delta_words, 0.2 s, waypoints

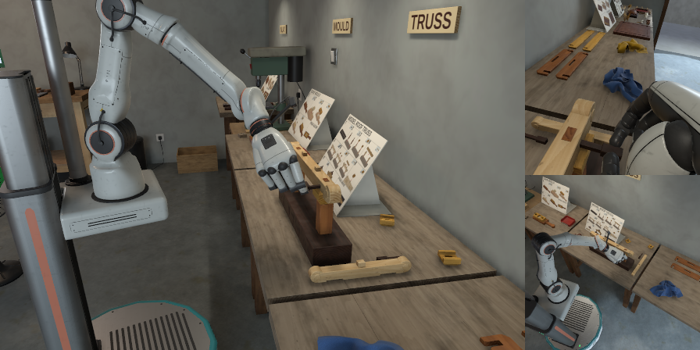R 103 402 918, 46 89 2, 8 -2 -100, 0, tips 25 52 154, 25 83 157, 9 63 92, -14 60 81, -31 58 74. Base. Camera 592, -1 36 93, 100 2 0

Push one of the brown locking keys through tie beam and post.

R right 18 away 4 tipaway 0 open 1t501503499i500497498m500500500r500501499l501500500 B500500500
